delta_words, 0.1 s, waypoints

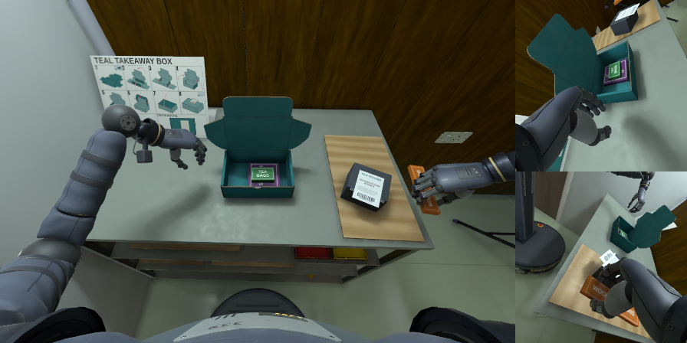R 469 510 271, 0 100 0, -99 0 15, 35, tips 16 21 124, 21 71 125, 4 71 126, -12 71 122, -27 67 109. L -200 503 397, 0 100 0, -88 0 -47, 30, tips 15 -24 124, 21 -69 126, 4 -69 125, -12 -69 121, -27 -71 109. Base. Head 0 54. Camera 1436, 0 81 59, 100 0 0

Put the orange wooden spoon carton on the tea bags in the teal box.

R left 24 away 9 cw 6 close 14t500515497i500492498m500495499r500498499l500501500 L right 0 tipaway 0 open 1t500501501i500499500m500500500r500500500l500500500 E499500
